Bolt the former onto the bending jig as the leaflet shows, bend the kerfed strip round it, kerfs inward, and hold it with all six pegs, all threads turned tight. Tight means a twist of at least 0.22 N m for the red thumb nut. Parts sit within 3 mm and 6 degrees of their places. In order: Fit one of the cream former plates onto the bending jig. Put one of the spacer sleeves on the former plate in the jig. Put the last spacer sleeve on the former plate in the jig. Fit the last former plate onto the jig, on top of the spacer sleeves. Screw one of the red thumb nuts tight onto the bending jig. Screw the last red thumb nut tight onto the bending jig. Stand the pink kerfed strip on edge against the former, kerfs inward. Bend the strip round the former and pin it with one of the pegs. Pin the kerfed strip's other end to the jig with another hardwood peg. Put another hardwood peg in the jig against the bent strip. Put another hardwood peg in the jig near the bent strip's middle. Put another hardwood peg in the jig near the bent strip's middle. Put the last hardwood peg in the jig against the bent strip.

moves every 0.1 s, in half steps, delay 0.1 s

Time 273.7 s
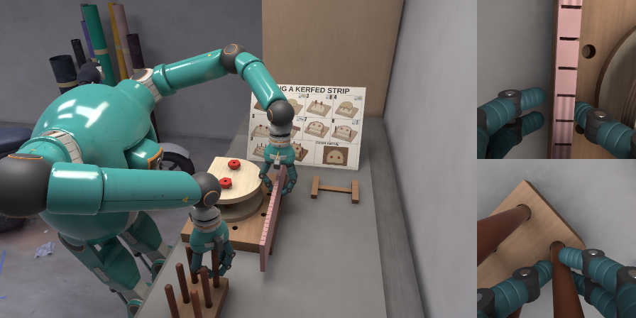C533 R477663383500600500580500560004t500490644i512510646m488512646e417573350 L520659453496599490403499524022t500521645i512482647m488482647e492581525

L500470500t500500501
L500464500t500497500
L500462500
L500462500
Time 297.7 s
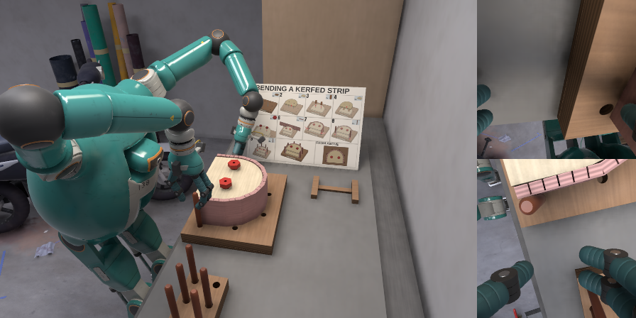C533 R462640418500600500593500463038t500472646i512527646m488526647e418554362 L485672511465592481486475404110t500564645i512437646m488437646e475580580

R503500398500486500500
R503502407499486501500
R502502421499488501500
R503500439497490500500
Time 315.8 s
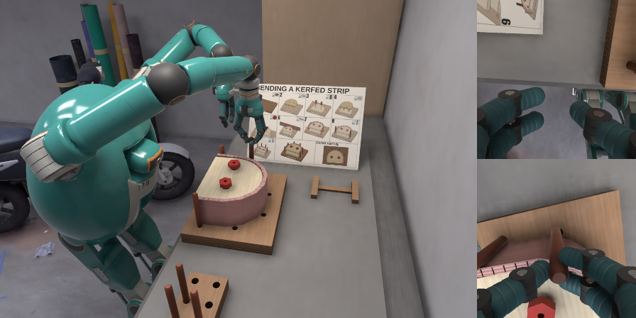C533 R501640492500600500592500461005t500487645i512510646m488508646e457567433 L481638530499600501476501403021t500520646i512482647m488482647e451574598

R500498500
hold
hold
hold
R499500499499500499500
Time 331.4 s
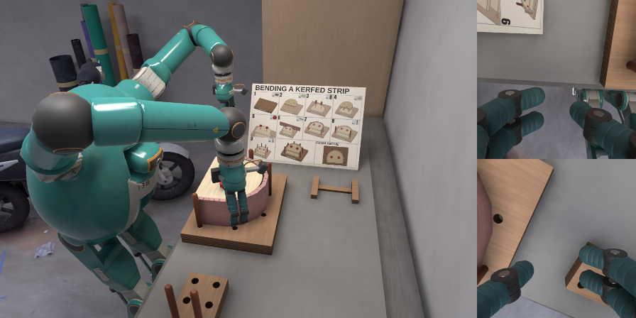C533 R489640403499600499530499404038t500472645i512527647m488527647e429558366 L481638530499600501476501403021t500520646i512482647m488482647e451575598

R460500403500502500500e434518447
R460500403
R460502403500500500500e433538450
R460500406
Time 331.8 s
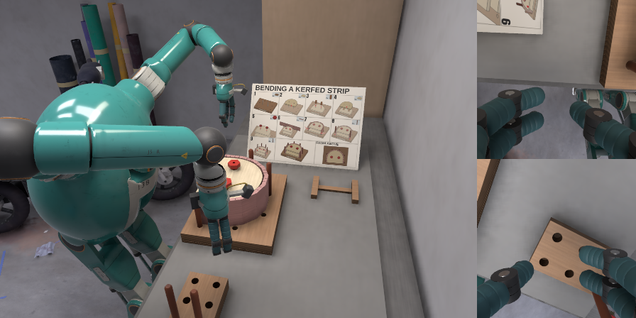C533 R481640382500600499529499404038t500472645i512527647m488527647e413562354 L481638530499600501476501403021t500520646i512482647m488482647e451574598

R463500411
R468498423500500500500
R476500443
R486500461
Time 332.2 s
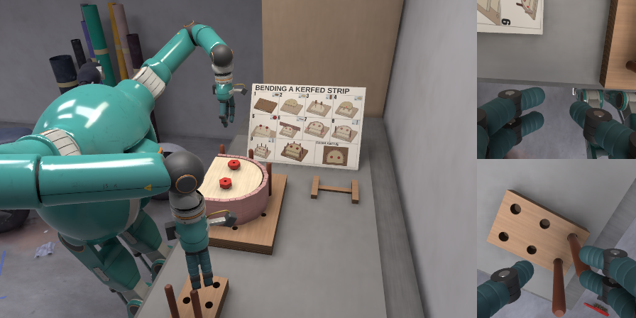C533 R473639362500600499529499404038t500472645i512527647m488527647e400569346 L481638530500600501476501403021t500520646i512482647m488482647e451574598

R494500479
hold
hold
hold
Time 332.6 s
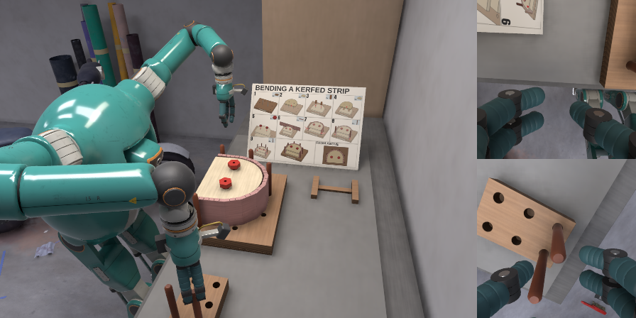C533 R471639357500600499529499404038t500472645i512527647m488527647e397571345 L481638530499600501476501403021t500520646i512482647m488482647e451574598

R499518501t500505500i500495500m500495500
R499534501
R500538500501500499500t500505500i500495500m500495500
R500530500t500505500i500495500m500495500
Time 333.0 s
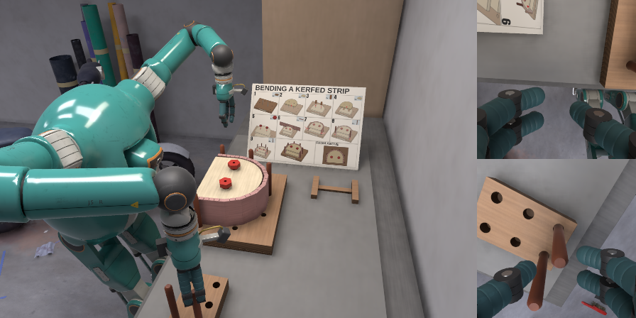C533 R471643357500600499529499404031t500475645i512524647m488524647e397572345 L481638530499600501476501403021t500520646i512482647m488482647e451574598

R500518500t500505500i500495500m500495500
R500506500500502500500t500505500i500495500m500495500
Rt500505500i500495500m500495500
R500500500500500500500t500505500i500495500m500495500
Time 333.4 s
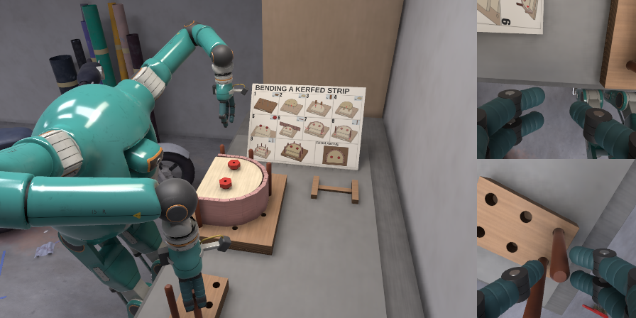C533 R471647357500600500529499404020t500481645i512518647m488518647e398573344 L481638530499600501476501403021t500520646i512482647m488482647e451574598

Rt500505500i500495500m500495500
Rt500505500i500495500m500495500
Rt500501500i500499500m500499500
Rt500504498i500497499m500497499
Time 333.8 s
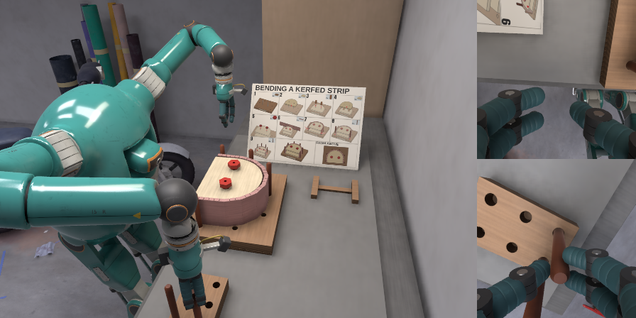C533 R471647357500600499529499404009t500487646i512513647m488513647e398573344 L481638530499600501476501403021t500520646i512482647m488482647e451574598

Rt500507496i500495497m500495497
Rt500509496i500493497m500493497
hold
hold
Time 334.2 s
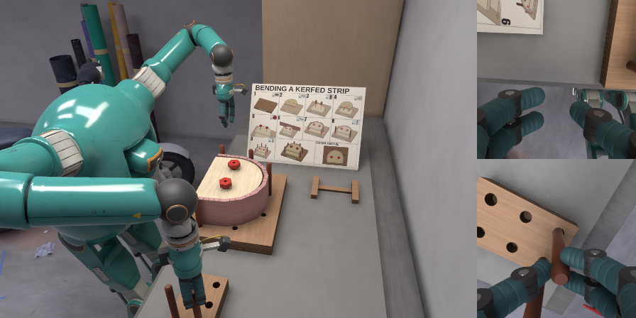C533 R471647357500600500529499404006t500489644i512511646m488512646e398573344 L481638530499600501476501403021t500520646i512482647m488482647e451574598

R500482500
R501462501e496488504
R503450506e498482507
R508450514
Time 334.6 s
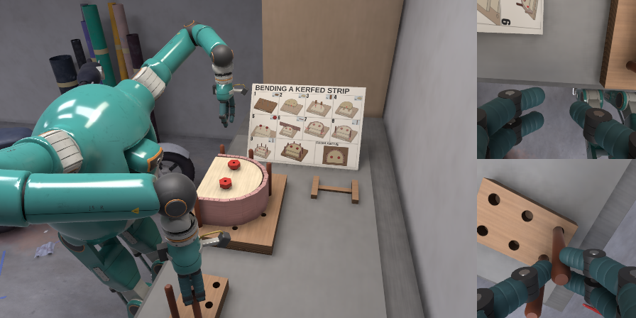C533 R471643357500600500529499404005t500489644i512511646m488512646e397572344 L481638530499600501476501403021t500520646i512482647m488482647e451574598

R522470537
R534490562
R546500581
R553500591e571470537
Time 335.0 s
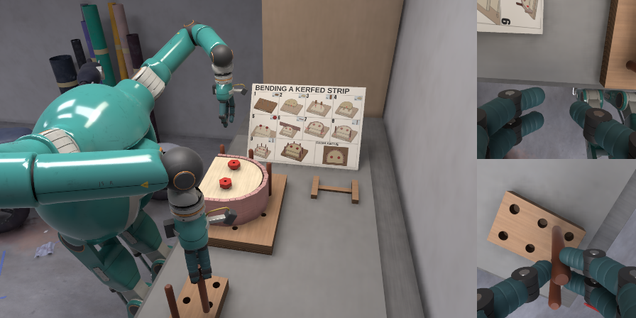C533 R475637365500600499529499404005t500489644i512511646m488512646e402568347 L481638530499600501476501403021t500520646i512482647m488482647e451574598

R554500595
R552498596499498499500
R552500596
R555500596
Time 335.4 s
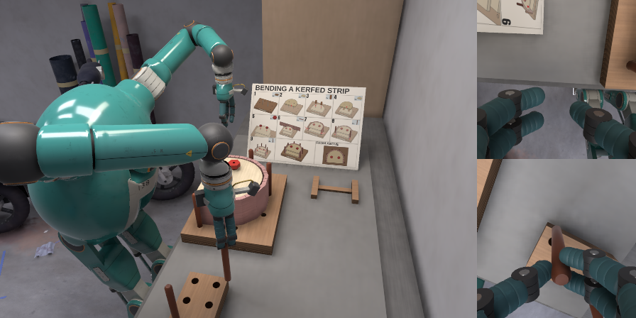C533 R486637386500600499529499404005t500489644i512511646m488512646e418563356 L481638530499600501476501403021t500520646i512482647m488482647e451574598

R552502599e572486564
R550502599e567488568
R545502600e565494571
R541504602
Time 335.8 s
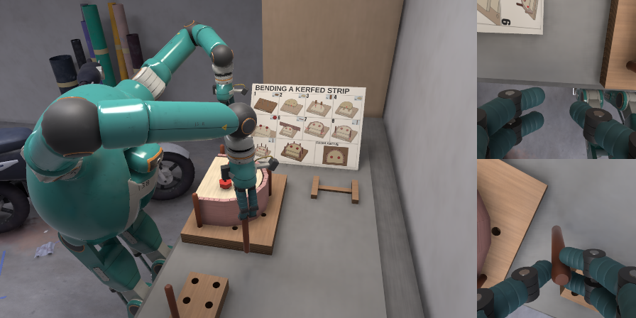C533 R498637408500600499530499404005t500489644i512511646m488512646e435560370 L481638530499600501476501403021t500520646i512482647m488482647e451574598

R538506602
R533506599
R527506590
R522506576e529504560
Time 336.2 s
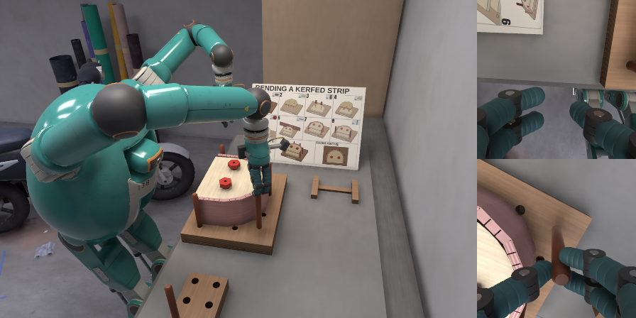C533 R506639430500600499530499404005t500489644i512511646m488512646e447561386 L481638530499600501476501403021t500520646i512482647m488482647e451574598

R517504556
R512502539
R507504519
R503500506
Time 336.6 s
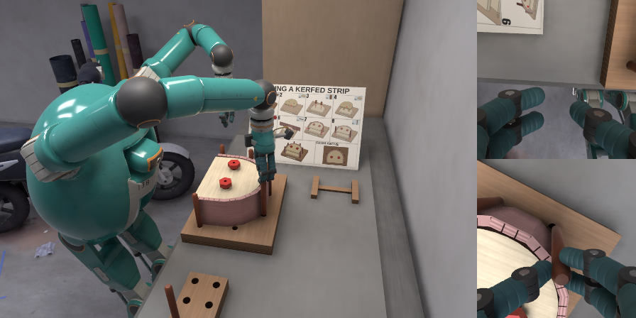C533 R509640444500600499530499404005t500489644i512511646m488512646e453563397 L481638530499600501476501403021t500520646i512482647m488482647e451574598

hold
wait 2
R500500500
R498502504499500501500m500493497
R498506507494500503500
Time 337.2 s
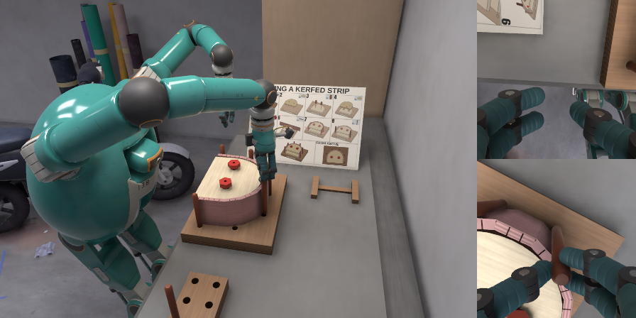C533 R510640445500600500530499404005t500489644i512511646m488512646e453563398 L481638530499600501476501403021t500520646i512482647m488482647e451574598

R498508507
R498508504497500500500
R499510501
R500512500
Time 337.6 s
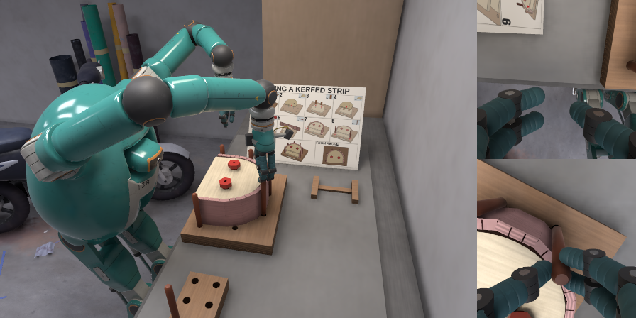C533 R509641446499600497530497405005t500489644i512511646m488512646e454563400 L481638530499600501476501403021t500520646i512482647m488482647e451574598

R500510500
hold
hold
R499510499
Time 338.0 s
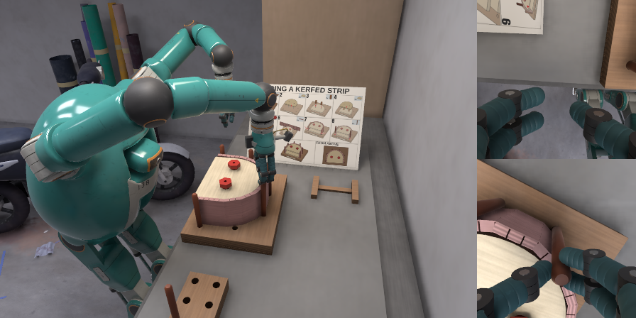C533 R509643446500600496530497405005t500489644i512510646m488512646e454564400 L481638530499600501476501403021t500520646i512482647m488482647e451574598

R499518499t500511495i500492497m500490496
R499524499t500512495m500489496
R500522500i500492497
R500520500
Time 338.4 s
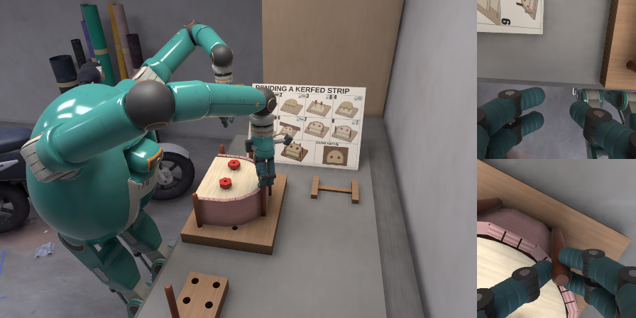C533 R509646446499600497530497405004t500490644i512510645m488511646e455565400 L481638530499600501476501403021t500520646i512482647m488482647e451574598

R500514500
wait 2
R500502500
hold
Rt500508497i500495498m500492497
Rt500503499i500498499m500497499
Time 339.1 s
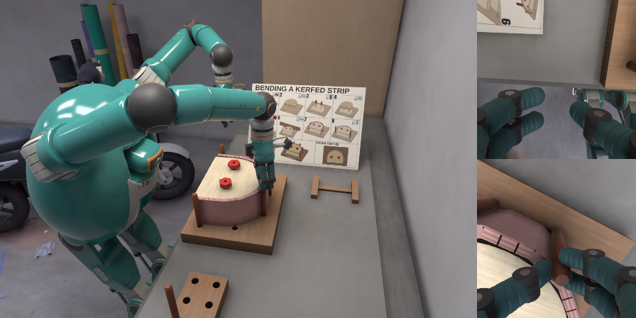C533 R509649446499600497530497405004t500489645i512510645m488512646e455567400 L481638530499600501476501403021t500520646i512482647m488482647e451574598

Rt500499500i500501500m500501500
Rt500498500i500502500m500502500
R503498500t500497500i500503500m500503500
R503482500t500496500i500504500m500504500
R499464499t500487500i500514500m500513500
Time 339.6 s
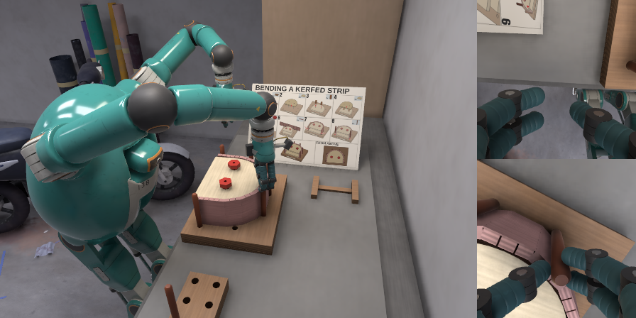C533 R509648446499600497530497405010t500486645i512513646m488515646e456567400 L481638530499600501476501403021t500520646i512482647m488482647e451574598

R490460487t500487501i500513501m500513501e483472488
R480466470m500508501e475472474
R468480445t500495500m500503500e465474448
R454496425i500502500e457478431
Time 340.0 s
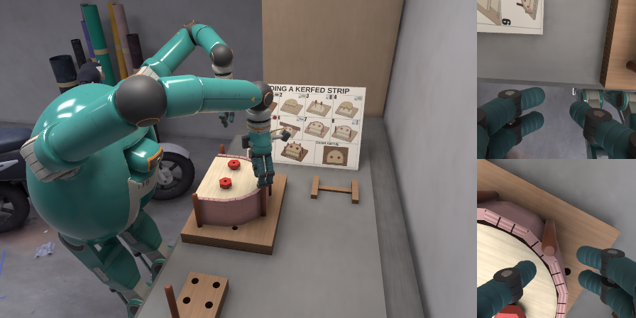C533 R506641441500600497530497405035t500474646i512525646m488526647e452562397 L481638530499600501476501403021t500520646i512482647m488482647e451574598

R447496415t500499500
R444498412501500501500
R443502411501500501500
R443500408
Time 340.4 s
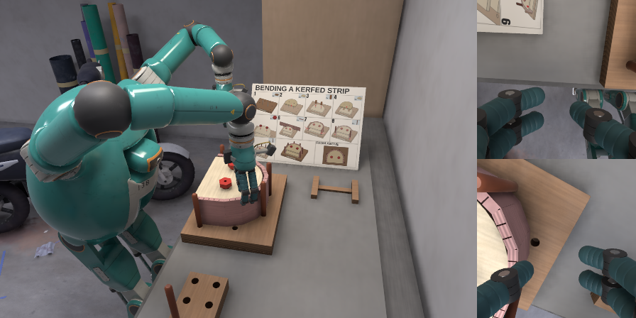C533 R495640422500600497530497405037t500472645i512527646m488527646e441558380 L481638530499600501476501403021t500520646i512482647m488482647e451574598

R443500408501500501500e427500429
R445500409e423500436
R445500409500500500500
R445498409500500500500
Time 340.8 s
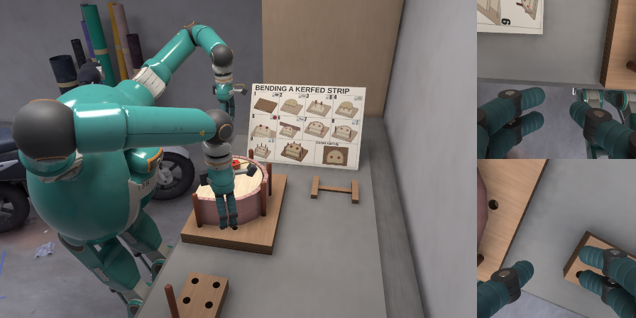C533 R483640401500600498530498405037t500472646i512527646m488527646e425559363 L481638530499600501476501403021t500520646i512482647m488482647e451575598

R442502409
R443500411
R445500409501500501500
R446500411
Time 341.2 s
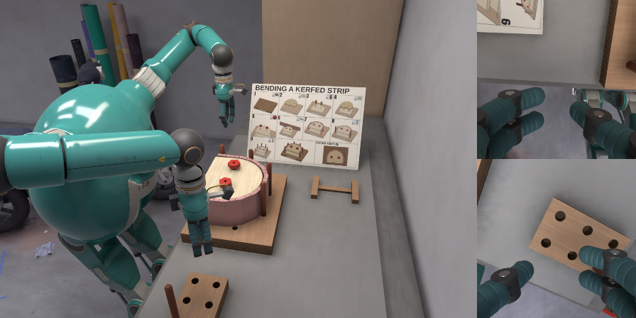C533 R470639381500600498529498404037t500472646i512527646m488527646e406564350 L481638530499600501476501403021t500520646i512482647m488482647e451575598

R449500417
R454500428500500500500
R466500447
R477500464
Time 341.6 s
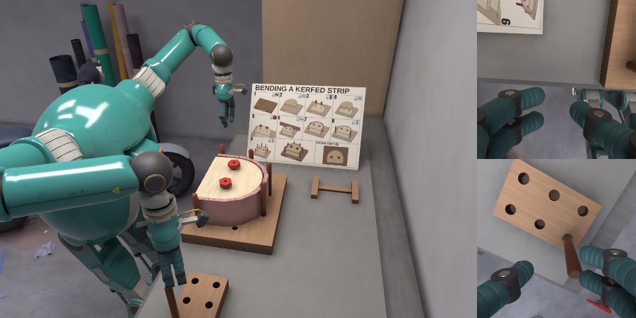C533 R460639364501600500529499404037t500472646i512527646m488527646e389573343 L481638530499600501476501403021t500520646i512482647m488482647e451575598

R489500480
hold
hold
hold
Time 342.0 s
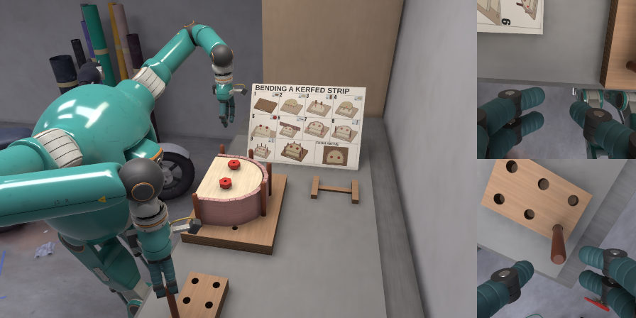C533 R458639360500600499529499404037t500472646i512527646m488527646e384576342 L481638530499600501476501403021t500520646i512482647m488482647e451575598

R497518500t500505500i500495500m500496500
R497536500
R499540499t500505500m500496500
R500532500t500505500i500495500m500496500
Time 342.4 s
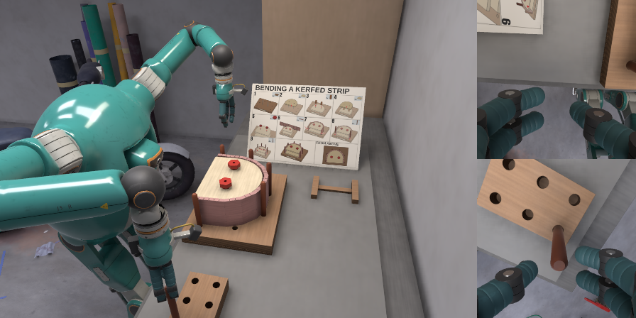C533 R458644360500600499529499404030t500476645i512523646m488524646e385577342 L481638530499600501476501403021t500520646i512482647m488482647e451575598

R500518500500502500500t500505500m500496500
R500504500t500505500i500495500m500496500
Rt500505500i500495500m500496500
Rt500505500i500495500m500496500
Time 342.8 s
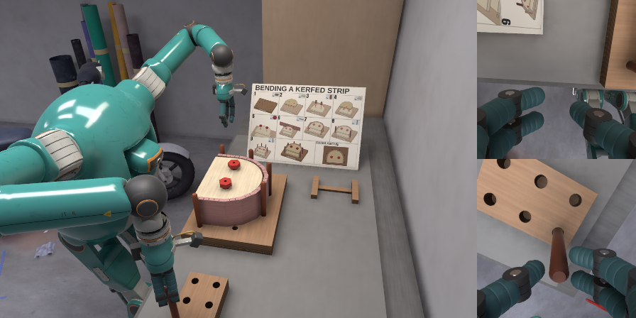C533 R457647360500600499529499404019t500482645i512518646m488519646e385577342 L481638530499600501476501403021t500520646i512482647m488482647e451575598

Rt500505500i500495500m500496500
Rt500505500i500495500m500496500
Ri500495500m500496500
Rt500501500m500495500
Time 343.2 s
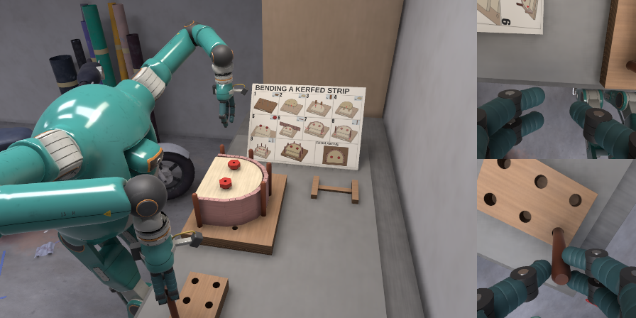C533 R457647360500600499529499404009t500488646i512512647m488515646e385577342 L481638530499600501476501403021t500520646i512482647m488482647e451575598

Rt500502499i500499499m500499499
Rt500506497i500497498m500497498
Rt500510496i500495498m500495498
Ri500494498m500494498
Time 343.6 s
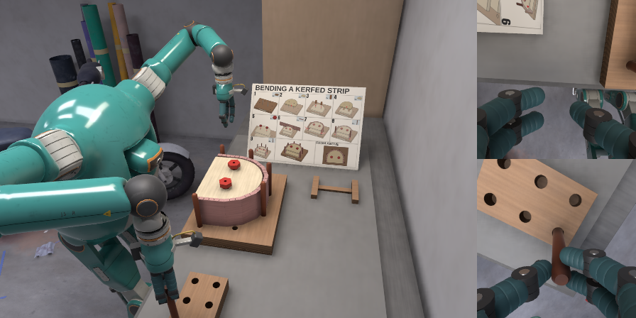C533 R458647360500600499529499404006t500489645i512511646m488514646e385577342 L481638530499600501476501403021t500520646i512482647m488482647e451575598

R500498500m500493498
R500484500t500508497m500492497
R500468500
R501454504
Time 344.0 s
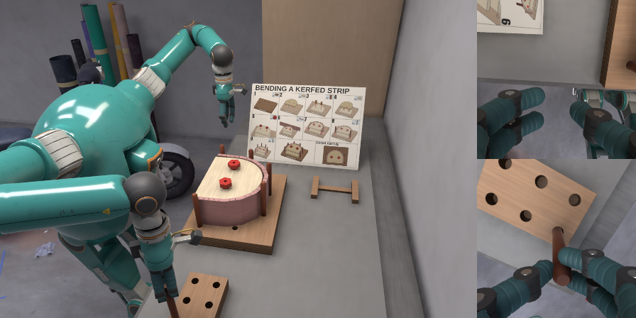C533 R457645360500600499529499404004t500490645i512510646m488514646e385577342 L481638530499600501476501403021t500520646i512482647m488482647e451575598

R504450510
R515468530500502500500
R525490556500504500500
R535500575500504500500e555464517
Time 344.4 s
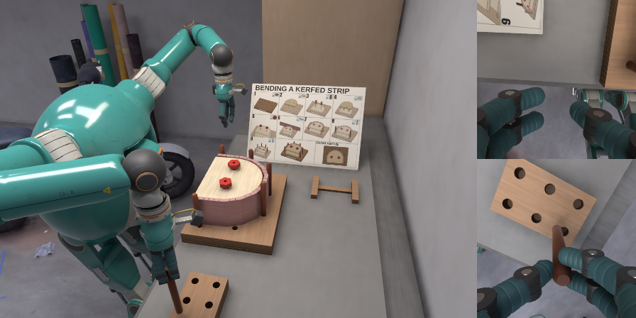C533 R460637365501600499527499404004t500490645i512510646m488514646e386575342 L481638530499600501476501403021t500520646i512482647m488482647e451575598

R540502586500506500500
R541502593500506500500
R541504596501506499500
R543502595501508499500
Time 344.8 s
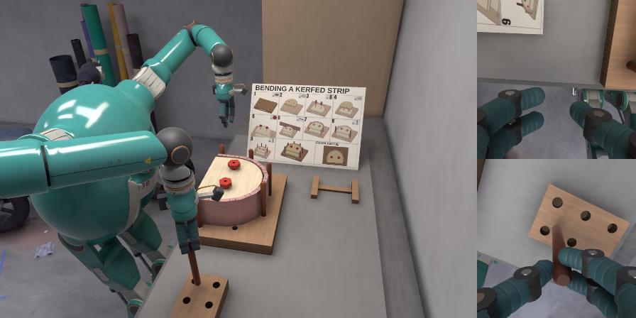C533 R468638384500600499524499403004t500490645i512510646m488514646e401567347 L481638530499600501476501403021t500520646i512482647m488482647e451575598

R543502595500508500500e581468548
R543502595500506500500e578466556
R543502595501506499500
R543504592501506499500
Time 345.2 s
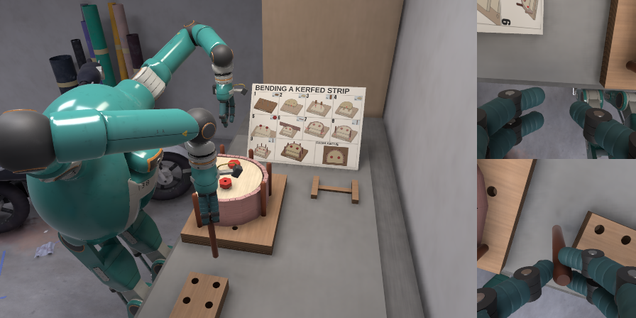C533 R477638406500600499518499402004t500490645i512510646m488514646e418560358 L481638530499600501476501403021t500520646i512482647m488482647e451574598

R541502587501506499500
R535502577501506499500
R529502566501504499500e545492554
R521502549
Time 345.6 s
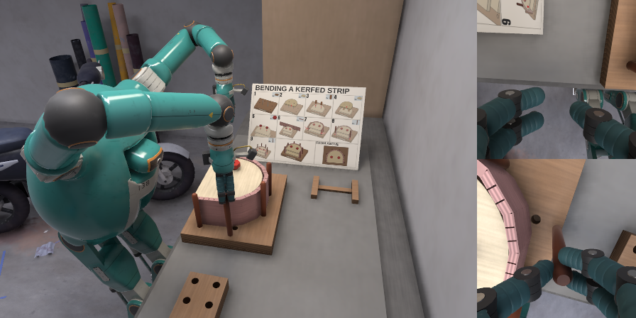C533 R485639424500600500514500401004t500490645i512510646m488514646e433558371 L481638530499600501476501403021t500520646i512482647m488482647e451575598

R515500533500502500500
R508500517
hold
R500498500501500499500
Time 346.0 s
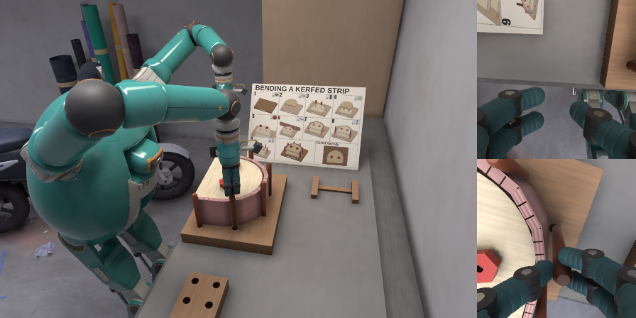C533 R488639431500600500513500401004t500490645i512510646m488514646e439557378 L481638530499600501476501403021t500520646i512482647m488482647e451575598

hold
R500500500
R501502504499500501500
R503504509497500503500
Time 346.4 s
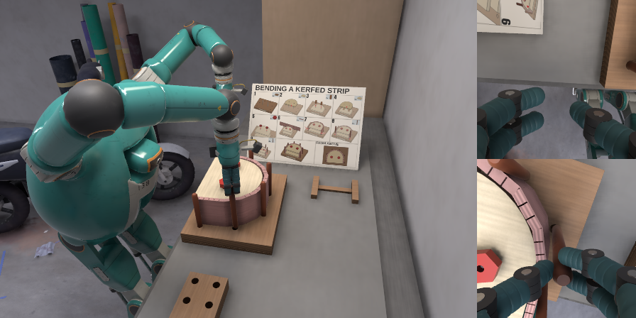C533 R488639431501600500513500401004t500490645i512510646m488514646e438557378 L481638530499600501476501403021t500520646i512482647m488482647e451575598

R503506511494500503500
R501508510494500503500
R500508506
R500508503
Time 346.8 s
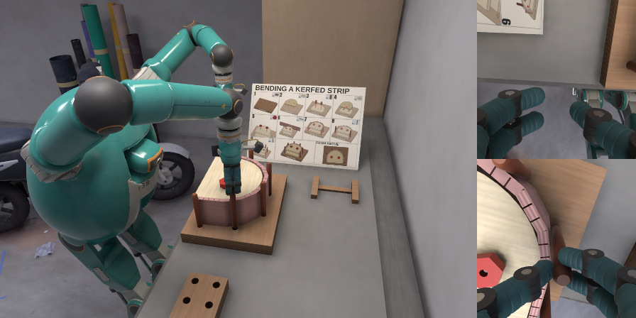C533 R488641433498600496513497401004t500490645i512510646m488514646e441557381 L481638530499600501476501403021t500520646i512482647m488482647e451575598

R500510500
R500510500
R500508500
hold
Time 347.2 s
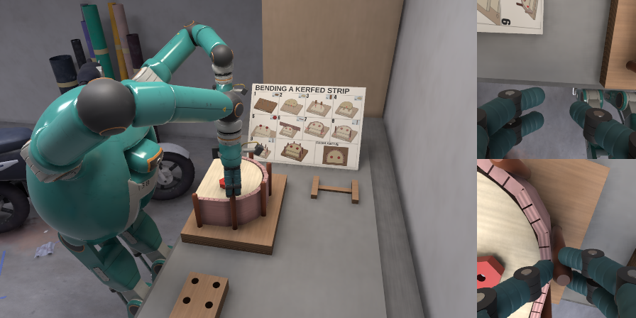C533 R488643433498600497513497401004t500490645i512510646m488514646e442558382 L481638530499600501476501403021t500520646i512482647m488482647e451575598

hold
R500508500
R500514500
R500520500
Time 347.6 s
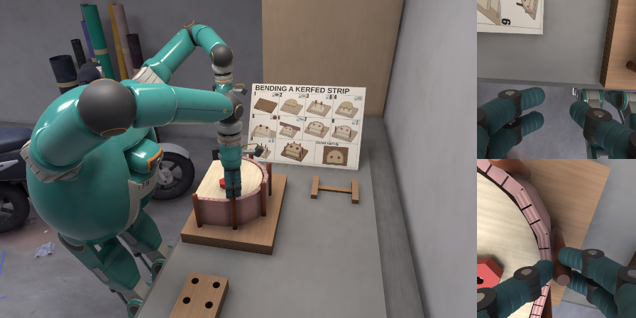C533 R488644433498600497513497401004t500490645i512510646m488514646e442558381 L481638530499600501476501403021t500520646i512482647m488482647e451575598

R500520500
R500518500
R500512500
R500506500
